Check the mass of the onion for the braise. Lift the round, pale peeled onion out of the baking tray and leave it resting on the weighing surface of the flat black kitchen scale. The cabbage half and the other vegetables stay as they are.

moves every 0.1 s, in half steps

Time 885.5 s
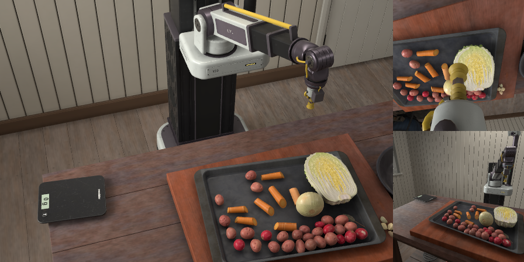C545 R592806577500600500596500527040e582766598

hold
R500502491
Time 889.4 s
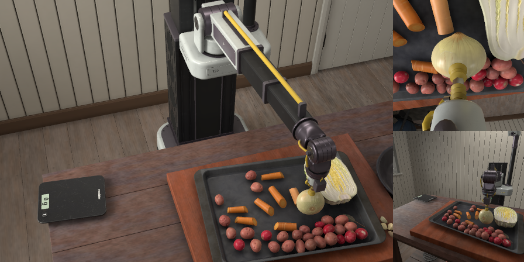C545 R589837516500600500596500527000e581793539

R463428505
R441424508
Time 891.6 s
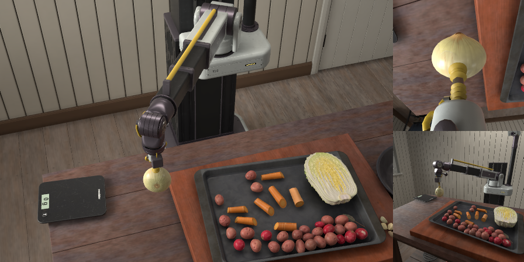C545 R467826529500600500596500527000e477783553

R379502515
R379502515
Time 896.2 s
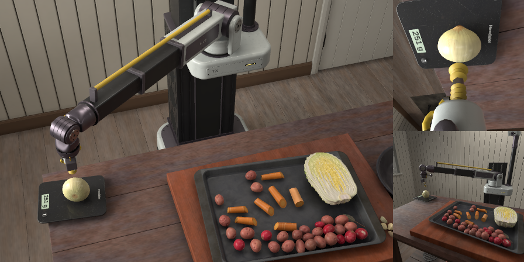C545 R404833536495600505596504528040e420789554

R500422500
R500440500
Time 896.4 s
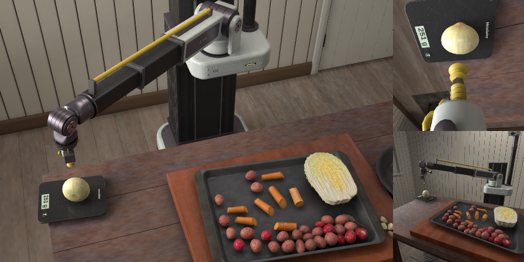C545 R404825536495600505596504528040e420781554

R500458500
R500476500
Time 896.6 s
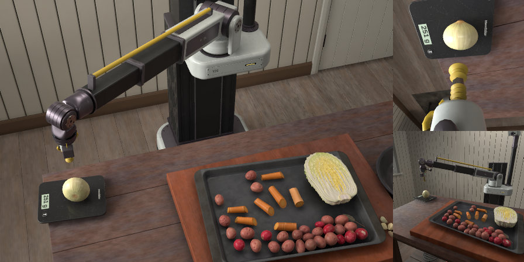C545 R404820536495600505596504528040e420777554

hold
hold
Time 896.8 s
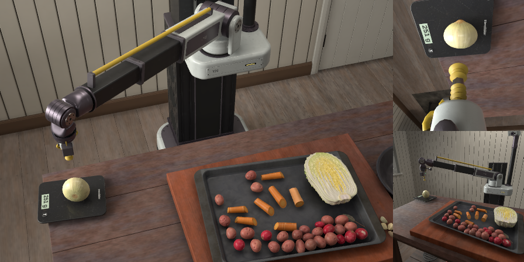C545 R404819536495600505596504528040e420776554

hold
hold
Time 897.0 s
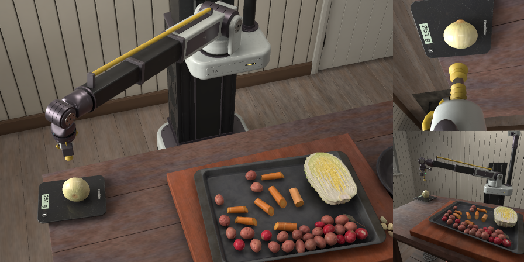C545 R404819536495600505596504528040e420776554

hold
hold
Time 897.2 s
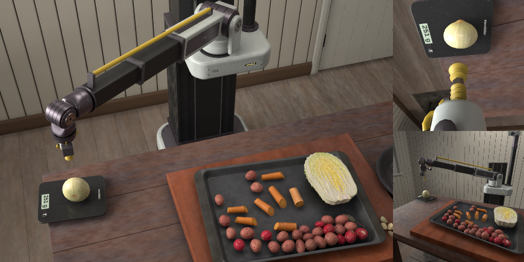C545 R404819536495600505596504528040e420776554

hold
hold
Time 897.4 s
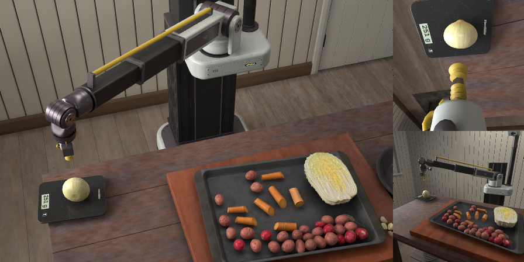C545 R404819536495600505596504528040e420776554

hold
hold
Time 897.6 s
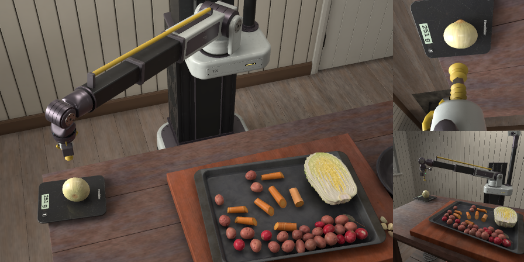C545 R404819536495600505596504528040e420776554

done
